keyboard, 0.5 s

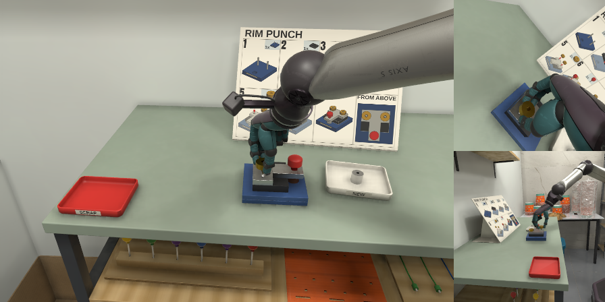R 70 363 575, 0 100 0, -25 0 97, 22, tips 15 28 124, 24 65 125, 6 65 125, -10 43 56, -22 42 51. Camera 444, 0 50 86, 100 1 0

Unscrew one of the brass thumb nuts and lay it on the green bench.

> r5 s1 x15
